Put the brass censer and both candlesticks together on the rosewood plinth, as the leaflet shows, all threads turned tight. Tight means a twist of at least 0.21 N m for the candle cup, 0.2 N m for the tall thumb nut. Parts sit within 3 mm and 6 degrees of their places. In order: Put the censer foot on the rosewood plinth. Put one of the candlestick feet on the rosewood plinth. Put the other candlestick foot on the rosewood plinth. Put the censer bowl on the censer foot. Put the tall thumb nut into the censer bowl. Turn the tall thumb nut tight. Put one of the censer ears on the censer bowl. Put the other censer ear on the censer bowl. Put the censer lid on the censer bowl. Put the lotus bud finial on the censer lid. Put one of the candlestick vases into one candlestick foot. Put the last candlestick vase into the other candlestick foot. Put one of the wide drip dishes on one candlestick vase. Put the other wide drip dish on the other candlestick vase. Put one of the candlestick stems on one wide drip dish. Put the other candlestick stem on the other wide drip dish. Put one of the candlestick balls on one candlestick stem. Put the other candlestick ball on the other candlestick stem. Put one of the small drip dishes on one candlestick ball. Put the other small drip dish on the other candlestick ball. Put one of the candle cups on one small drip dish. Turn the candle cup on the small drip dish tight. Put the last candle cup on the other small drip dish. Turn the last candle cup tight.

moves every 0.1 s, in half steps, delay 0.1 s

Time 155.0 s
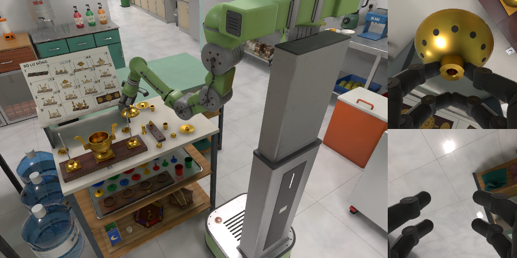C538 R621668615497597524401500487046t518469647i518531647m482530647r482469647e610646535 L405676533459591512476502403019t518517645i518482646m482495641r482504641e488651485

L445430418
L441438419500500497500
L438446419
L438466413
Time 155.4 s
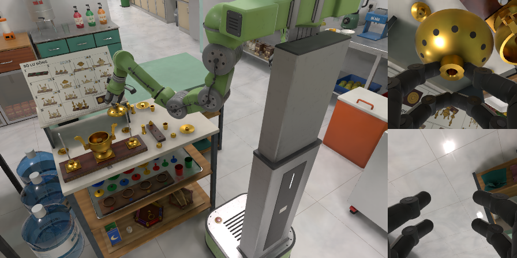C538 R621668615497597524401500487046t518469647i518531647m482530647r482469647e610646535 L394663516460591512476502403019t518517645i518482646m482495641r482504641e480645480

L440488406
L449516404
L460536410
L472552429501500501500
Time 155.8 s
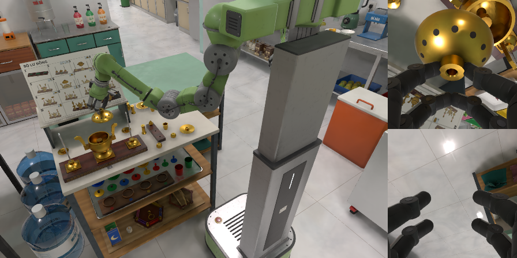C538 R620668615497597524401500487046t518469647i518531647m482530647r482469647e610646535 L381662495461591512476502403019t518517645i518482646m482495641r482504641e472642471

L482556449
L493552474
L500542492
L503522500
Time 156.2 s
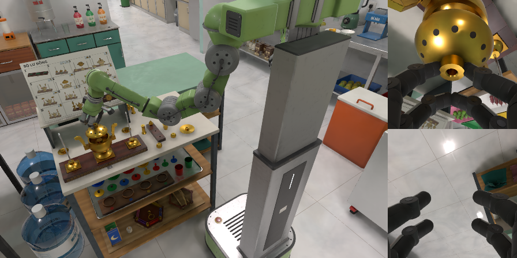C538 R620668615497597524401500487046t518469647i518531647m482530647r482469647e610646535 L377672486460591513475503403019t518517645i518482646m482495641r482504641e473645468

hold
hold
L504496499
hold
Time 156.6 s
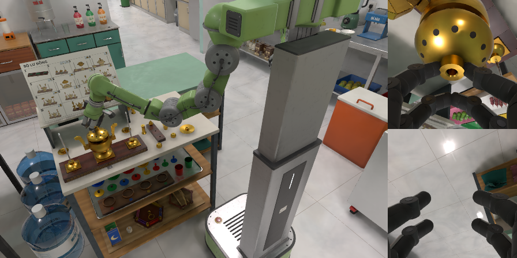C538 R620668615497597524401500487046t518469647i518531647m482530647r482469647e610646535 L377675486460591513476503403019t518517645i518482646m482495641r482504641e474646468

L501504499500500497500
L500508500500500494500
L501510499
L501508499
L503508497501500499500
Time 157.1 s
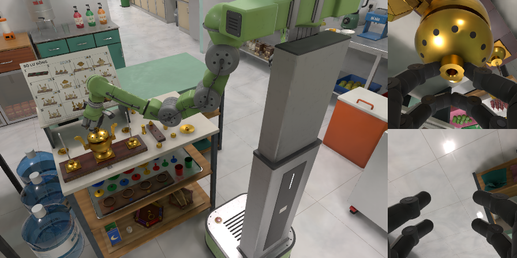C538 R620668615497597524401500487046t518469647i518531647m482530647r482469647e610646535 L377677486462592513476504403019t518517645i518482646m482495641r482504641e473646468

L504504499
L504504499
L503504500
hold
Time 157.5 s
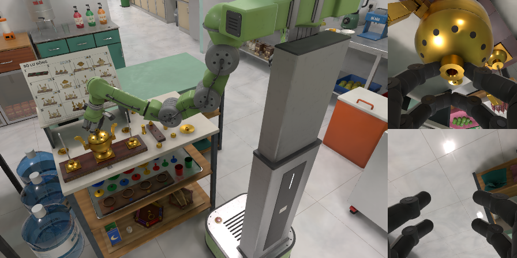C538 R620668615497597524401500487046t518469647i518531647m482530647r482469647e610646535 L377679486463592514476504403019t518517645i518482646m482495641r482504641e473647468

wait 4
L504498499
hold
hold
L504498499
hold
Lt500476488i500535481m500523486r500478486
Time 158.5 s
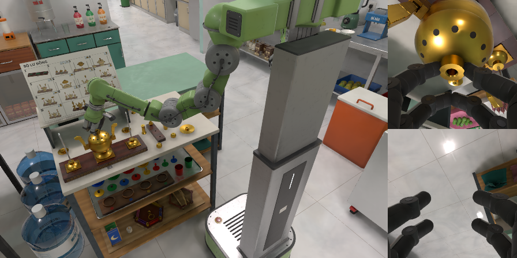C538 R620668615497597524401500487046t518469647i518531647m482530647r482469647e610646535 L378680486463592514476504403021t518517646i518481646m482494642r482505642e473647468

Lt500491497i500513495m500508496r500492496
Lt500501500i500500501m500500501r500500501
Lt500501500i500499500m500499500r500501500
Lt500501500i500499500m500499500r500501500
Lt500501499i500498499m500499499r500501499
Lt500505500i500495500m500492501r500508501
Lt500509500i500493500m500487503r500515503
Lt500507501i500496500m500486504r500516504
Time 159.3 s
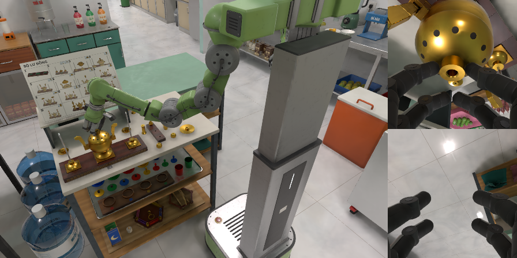C538 R620668615497597524401500487046t518469647i518531647m482530647r482469647e610646535 L378680486463592513476504403030t518522646i518477646m482488643r482510643e473647468

L501498499t500502501m500489503r500512503
L504494499t500500501i500499500m500493502r500508502
L512474495m500495501
L521452497500498500500
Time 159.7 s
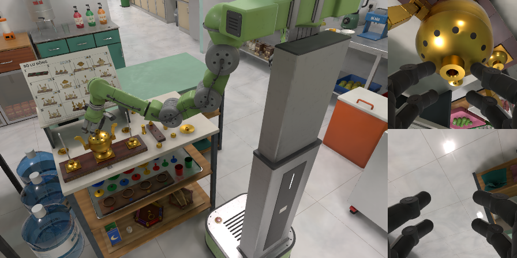C538 R620668615497597524401500487046t518469647i518531647m482530647r482469647e610646535 L378679486463592514476504403037t518527647i518474646m482475646r482525646e473647468

L533446522500492500500
L541452555499484501500
L548470584497478500500
L548486599499476499500
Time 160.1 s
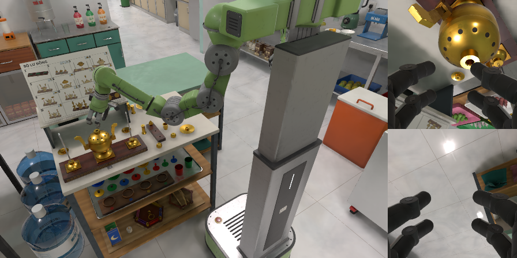C538 R621668615497597524401500487046t518469647i518531647m482530647r482469647e610646535 L384669493461592510483504401038t518527647i518473646m482473647r482527647e476646470

L551498602499474499500
L557502597499472499500
L569510589499470499500
L576518579499470499500
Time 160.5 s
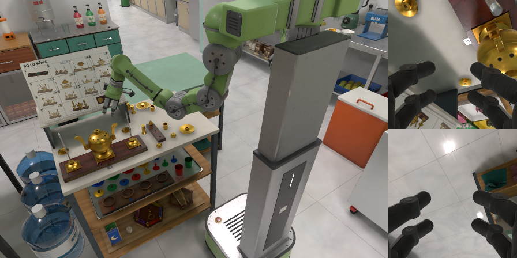C538 R620668615497597524401500487046t518469647i518531647m482530647r482469647e610646535 L397670516461592500505502400038t518527647i518473646m482473647r482527647e482647483

L579530571499474499500
L581538567500476500500
L581546564500478500500
L580552560499480499500
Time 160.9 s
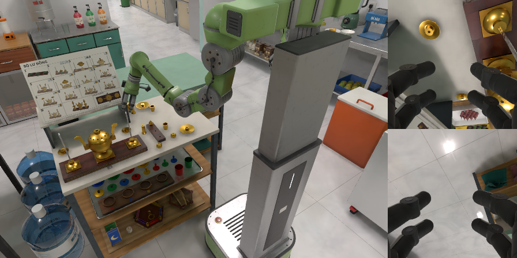C538 R621668615497597524401500487046t518469647i518531647m482530647r482469647e610646535 L411676529462592493522502402038t518527647i518473646m482473647r482527647e488649488

L579554558500480497500
L577556557500478497500
L572556554500476497500
L564556550499474499500
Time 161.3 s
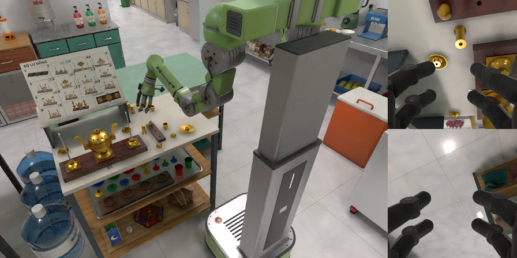C538 R621668615497597524401500487046t518469647i518531647m482530647r482469647e610646535 L427688542464592486537500407038t518527647i518473646m482473647r482527647e495652492

L539560535501476499500
L516562518501480499500
L496556501501488499500
L489542494
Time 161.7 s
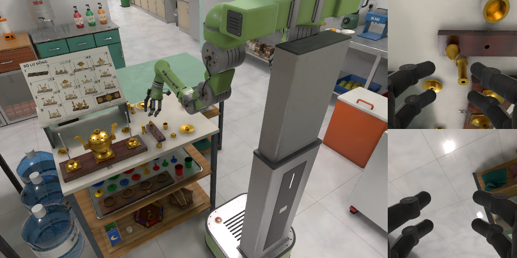C538 R621668615497597524401500487046t518469647i518531647m482530647r482469647e610646535 L434700549468592480551499414038t518527647i518473646m482473647r482527647e497653497

L491524492
hold
L500498497
hold
